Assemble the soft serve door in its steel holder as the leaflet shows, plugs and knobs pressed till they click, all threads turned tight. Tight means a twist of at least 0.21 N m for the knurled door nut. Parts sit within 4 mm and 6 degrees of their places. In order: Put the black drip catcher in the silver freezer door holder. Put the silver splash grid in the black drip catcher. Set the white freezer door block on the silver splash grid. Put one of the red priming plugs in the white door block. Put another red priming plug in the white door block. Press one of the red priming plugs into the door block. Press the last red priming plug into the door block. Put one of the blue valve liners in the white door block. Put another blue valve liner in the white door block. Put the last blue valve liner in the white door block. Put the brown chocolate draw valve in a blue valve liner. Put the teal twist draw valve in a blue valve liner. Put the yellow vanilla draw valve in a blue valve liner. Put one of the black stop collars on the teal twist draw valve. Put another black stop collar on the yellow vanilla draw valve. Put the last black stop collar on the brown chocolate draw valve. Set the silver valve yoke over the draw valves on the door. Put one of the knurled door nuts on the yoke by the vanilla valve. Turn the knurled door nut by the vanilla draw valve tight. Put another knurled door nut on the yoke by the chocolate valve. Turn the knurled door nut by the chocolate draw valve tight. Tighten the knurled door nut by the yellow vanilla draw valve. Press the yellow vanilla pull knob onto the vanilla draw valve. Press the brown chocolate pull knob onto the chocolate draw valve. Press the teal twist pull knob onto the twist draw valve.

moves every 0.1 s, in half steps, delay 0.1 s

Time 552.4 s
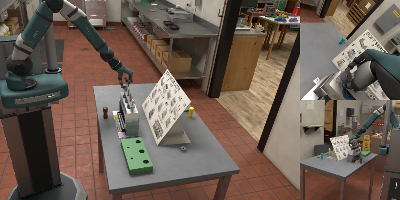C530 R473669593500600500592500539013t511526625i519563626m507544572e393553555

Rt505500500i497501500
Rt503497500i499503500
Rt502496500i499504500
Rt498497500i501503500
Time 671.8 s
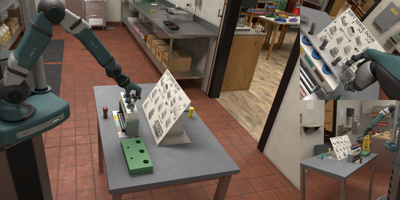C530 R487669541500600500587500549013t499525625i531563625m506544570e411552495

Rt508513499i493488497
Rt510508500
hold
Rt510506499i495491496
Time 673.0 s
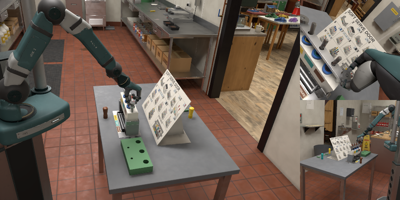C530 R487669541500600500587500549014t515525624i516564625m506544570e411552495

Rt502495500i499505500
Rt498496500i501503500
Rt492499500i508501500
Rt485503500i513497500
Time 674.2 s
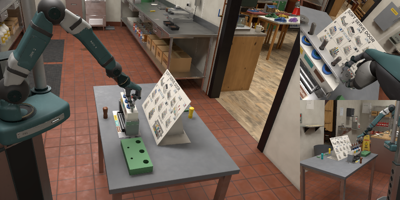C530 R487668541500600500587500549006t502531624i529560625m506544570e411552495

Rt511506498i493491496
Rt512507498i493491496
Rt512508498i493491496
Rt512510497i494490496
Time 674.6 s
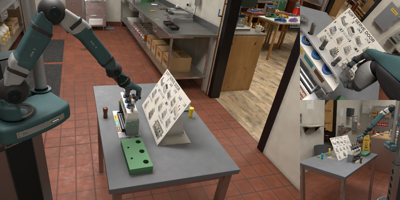C530 R487669541500600500587500549011t507527624i523563625m506544570e411552495

Rt511511497i495489496
hold
R500502500t504498500i498501500
Rt502495500i499504500
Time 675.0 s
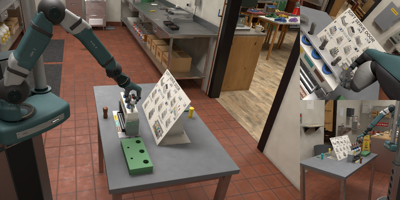C530 R487669541500600500587500549014t515525624i515564625m506544570e411552495

Ri500504500
Rt495497500i505502500
Rt488501500i512499500
Rt484505500i515495500
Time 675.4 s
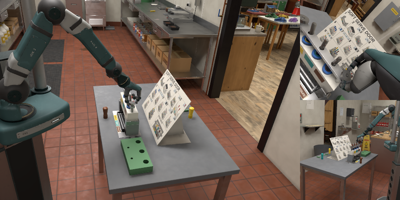C530 R487669541500600500587500549021t513521624i518568625m506544570e411552495

Rt487508500i512493500
Rt495509500i504492499
Rt504511499i497489498
Rt509512499i493488497
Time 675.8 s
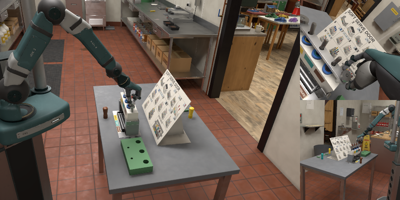C530 R487669541500600500587500549008t499529625i531560625m506544570e411552495

Rt510507499
Ri494491497
Rt510506499i494492496
Rt510507498i493492496
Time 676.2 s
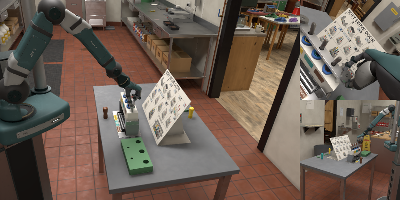C530 R487669541500600500587500549007t503530624i529559625m506544570e411552495

Rt511508498i493492496
Rt512509498i493491497
Rt512510497i494490496
Rt511511497i495490496
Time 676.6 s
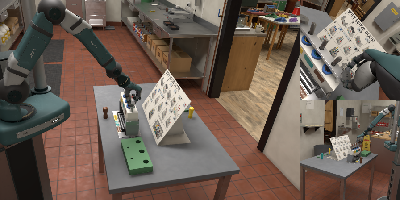C530 R487669541500600500587500549012t509526624i521563625m506544570e411552495

R498502499t509512497
Rt505499500i498501500
Rt503496500i499504500
Rt502495500i499505500
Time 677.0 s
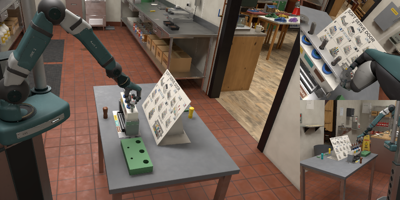C530 R487669541500600500587500549016t515524624i515565625m506544570e411552495

Rt497497500i502503500
Rt490500500i509500500
Rt485504500i514496500
Rt485507500i514493500
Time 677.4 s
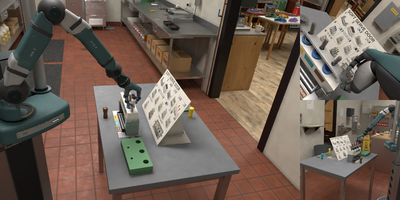C530 R487669541500600500587500549020t510521624i521568625m506544570e411552495

Rt492508500i507492500
Rt501510499i499490498
Rt508512499i494488497
Rt509511499i494488497
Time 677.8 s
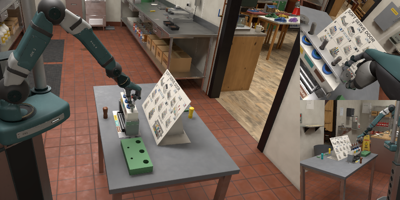C530 R487669541500600500587500549006t501531624i531559625m506544570e411552495

Rt509506499i494491497
Rt510506499
Rt510506499i493492496
Rt511507498i493492496
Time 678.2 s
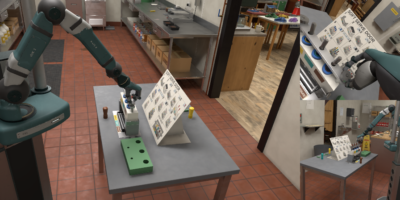C530 R487669541500600500587500549007t503530624i528560625m506544570e411552495

Rt512508498i493491496
Rt512509497i493491496
Rt511510497i494490496
Rt510511497
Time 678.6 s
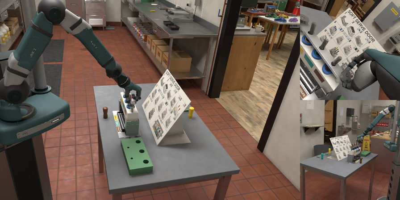C530 R487669541500600500587500549013t511526624i520564625m506544570e411552495

hold
Rt503498500i498502500
Rt502495500i499505500
Rt499495500
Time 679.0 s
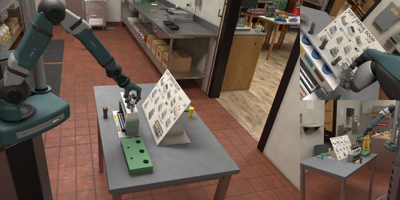C530 R487669541500600500587500549016t516524624i515565625m506544570e411552495

Rt493498500i506502500
Rt486502500i512498500
Rt484506500i515494500
Rt489508500i511492500
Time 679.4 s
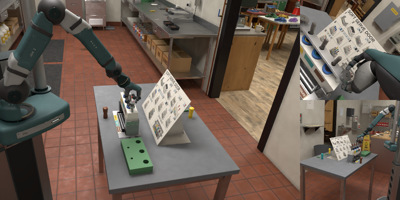C530 R487669541500600500587500549019t506522625i524567625m506544570e411552495

Rt498509499i503491499
Rt506512499i496489498
Rt509512499i493488497
Rt509507500i494491497
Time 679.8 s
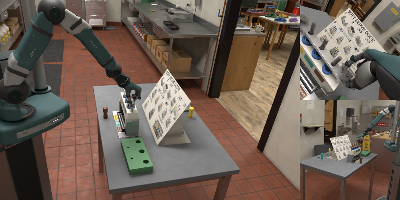C530 R487669541500600500587500549005t502531624i531559625m506544570e411552495

Ri494491497
Rt510506499i494492496
Rt511507498i493492496
Rt511507498i492491496
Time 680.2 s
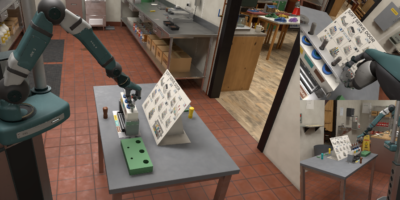C530 R487669541500600500587500549008t504529625i528560625m506544570e411552495

Rt511508497i492491496
Rt511510497i494490496
Rt510511497i496489496
Rt508512497i498489497
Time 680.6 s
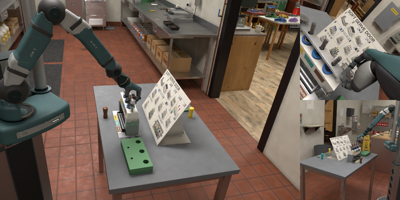C530 R487669541500600500587500549014t513525624i518564625m506544570e411552495

Rt503499500i497501500
Rt501496500i498504500
Rt501495500i499504500
Rt496497500i504503500
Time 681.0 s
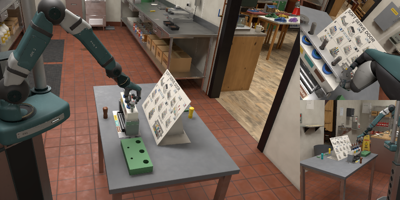C530 R487669541500600500587500549018t516523624i515567625m506544570e411552495

Rt489500500i511500500
Rt484505500i515495500
Rt486507500i513493500
Rt494508499i506492499
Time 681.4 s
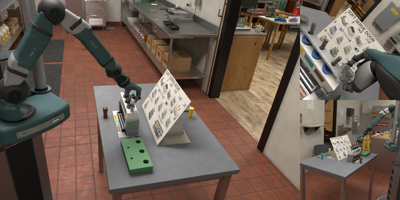C530 R487669541500600500587500549017t503523625i528566625m506544570e411552495

Rt503511499i498490498
Rt508512499i493488497
Rt510508500
Ri494491497
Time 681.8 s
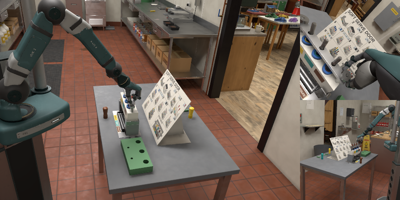C530 R487669541500600500587500549005t501531624i530559625m506544570e411552495

Rt510506499i494491496
Rt510506498i493491496
Rt511507498i493491496
Rt512508498i493491496
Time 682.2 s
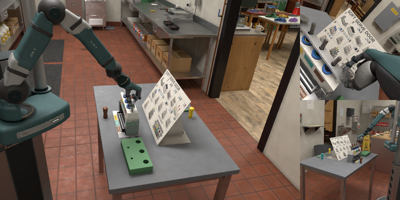C530 R487669541500600500587500549009t504529624i526561625m506544570e411552495

Rt512509498i493490496
Rt511510497i494489496
Rt510511497
Rt504499500i498500500
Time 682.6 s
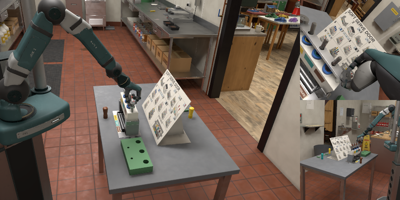C530 R487669541500600500587500549014t514525624i516564625m506544570e411552495

Rt502497500i499503500
Rt501495500i499505500
R500502500t498496500i501503500
Rt492499500i508501500
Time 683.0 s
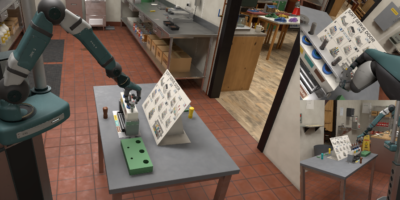C530 R487669541500600500587500549020t517521625i515568625m506544570e411552495

Rt486503500i514496500
Rt484507500i515493500
Rt490508499i509493499
Rt499510499i501491498
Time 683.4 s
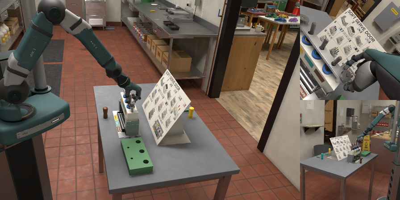C530 R487669541500600500587500549015t500524625i531564625m506544570e411552495

Rt507512499i495489497
Rt509512499i493488497
Rt509507500i493491498
Rt510506499
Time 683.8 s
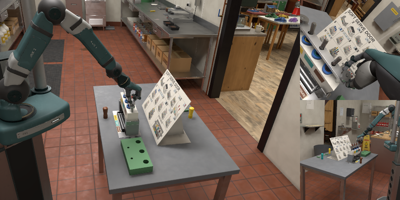C530 R487669541500600500587500549005t501532624i530559625m506544570e411552495

Rt511506499i494491496
Rt511507498i493491496
Rt512508498i493491496
Rt512509497i493491496
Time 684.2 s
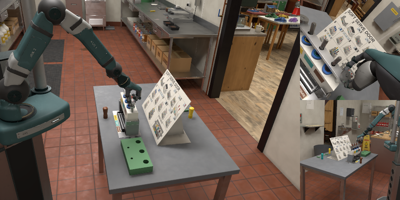C530 R487669541500600500587500549010t505528624i525562625m506544570e411552495

Rt512510497i494490496
Rt511511497
hold
Rt504498500i499502500
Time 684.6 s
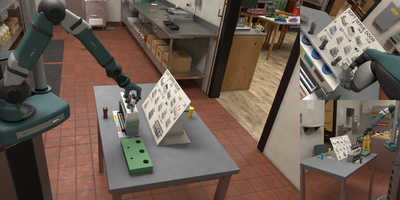C530 R487669541500600500587500549014t514525624i516564625m506544570e411552495

Rt503495500i499505500
Rt501495500
Rt494497500i504502500
Rt487501500i511498500
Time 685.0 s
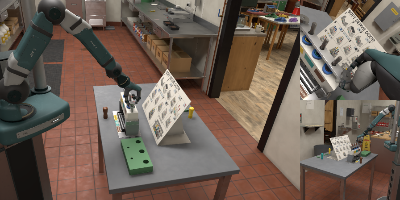C530 R487669541500600500587500549021t516521624i515568625m506544570e411552495

Rt484506500i515494500
Rt488508500i512493500
Rt496509500i505492499
Rt504511499i497490498
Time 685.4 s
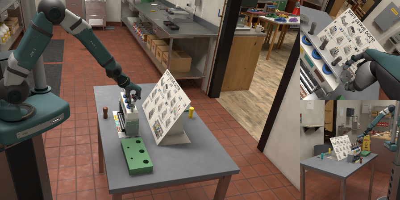C530 R487669541500600500587500549012t499526624i531562625m506544570e411552495

Rt508512499i493488497
Rt509507499
Rt509506499i494491497
Rt510506499i494492496
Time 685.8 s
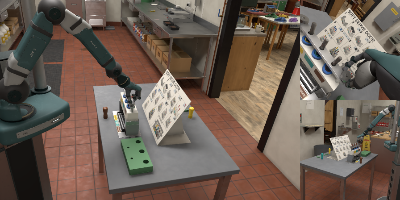C530 R487669541500600500587500549006t502531624i529559625m506544570e411552495

Rt510507499i493492496
Rt511508498i493492496
Rt511509497i493491496
Rt512510497i494490496
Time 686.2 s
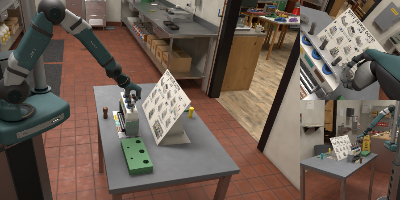C530 R487669541500600500587500549011t507527624i523562625m506544570e411552495

Rt511511497i495489496
Rt509512497i497489497
Rt504499500i498501500
Rt502496500i499504500
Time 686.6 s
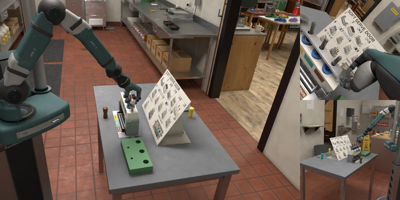C530 R487669541500600500587500549014t515525624i515564625m506544570e411552495

Rt501495500i499505500
Rt497497500i502503500
Rt490500500i509500500
Rt485504500i515496500
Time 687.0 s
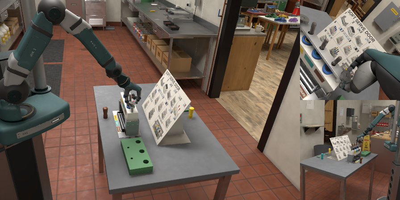C530 R487669541500600500587500549021t514520624i516569625m506544570e411552495

Rt485507500i514493500
Rt492508499i507492499
Rt501510499i499490498
Rt508512499i494488497
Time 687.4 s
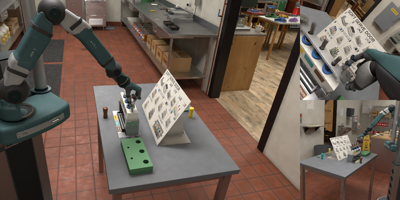C530 R487669541500600500587500549010t499528624i531561625m506544570e411552495

Rt509512499i494488497
Rt509507500i494491498
Rt510506499i494492497
Rt510506499i493492496
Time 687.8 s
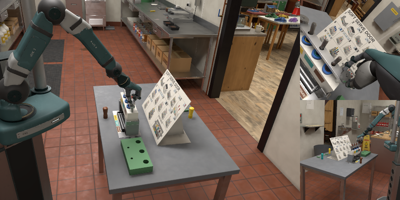C530 R487669541500600500587500549006t502531624i529559625m506544570e411552495

Rt511507498i493492496
Rt512508498i493491496
Rt512509497i493491496
Rt511510497i494490496
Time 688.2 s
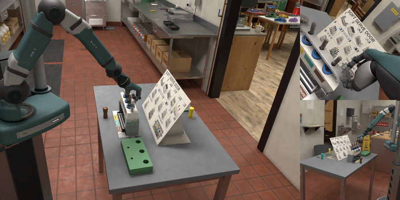C530 R487669541500600500587500549012t508527624i522563625m506544570e411552495

Rt510511497
Ri499489497
Rt503498500i499502500
Rt502495500i499505500
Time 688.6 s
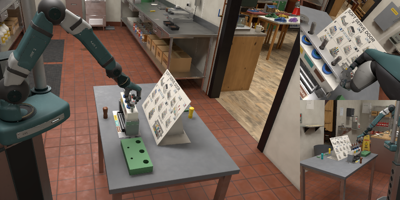C530 R487669541500600500587500549014t516525624i516564625m506544570e411552495

R500502500t499496500i500505500
Rt493498500i506502500
Rt486502500i512498500
Rt484506500i515494500
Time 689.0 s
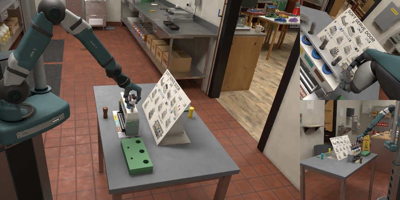C530 R487669541500600500587500549021t512521624i519568625m506544570e411552495

Rt489508500i511492500
Rt498509500i503491499
Rt505512499i495489497
Rt509512498i493488496
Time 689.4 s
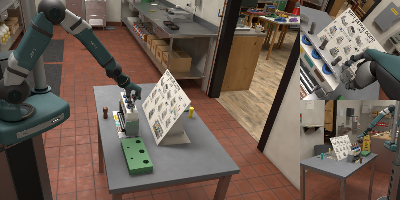C530 R487669541500600500587500549007t500529625i531560625m506544570e411552495

Rt509507499i494490497
Ri494491497
Rt510506499i493492497
Rt511506498i493492496
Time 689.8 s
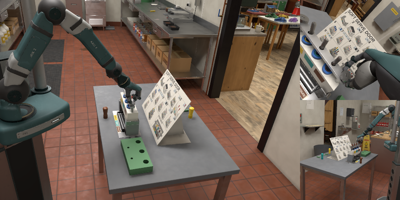C530 R487669541500600500587500549007t503530624i528560625m506544570e412552495

Rt511507498i493491496
Rt511509497i493491496
Rt511510497i494490496
Rt510511497i495489496
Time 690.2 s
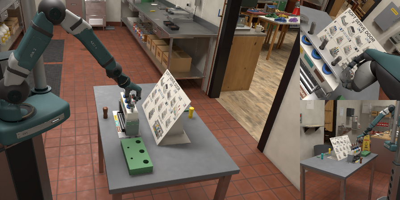C530 R487669541500600500587500549013t510526624i520563625m506544570e412552495

Ri498489497
Rt503499500i498501500
Rt502496500i499504500
Rt501495500i499505500
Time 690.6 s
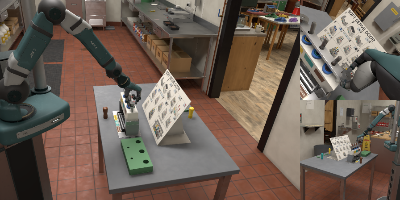C530 R487669541500600500587500549016t516524624i515565625m506544570e412552495

Rt496497500i504503500
Rt488500500i510500500
Rt484505500i515495500
Rt486507500i513493500
